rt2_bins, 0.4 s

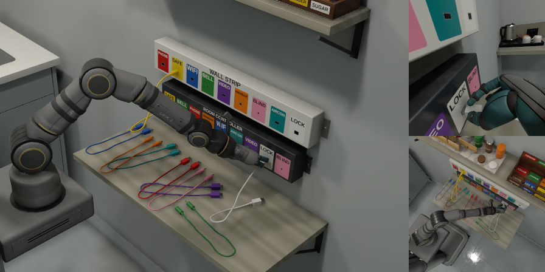R 581 -359 146, 79 3 -62, -1 -100 -6, 0, tips 9 32 103, 20 49 105, 6 37 53. Base. Camera -531 -1205 1139, 60 58 -55, 71 -70 3

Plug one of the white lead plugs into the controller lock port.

0 128 128 128 128 128 128 255 126 128 128 128 130 130 128 128 128 128 128 128
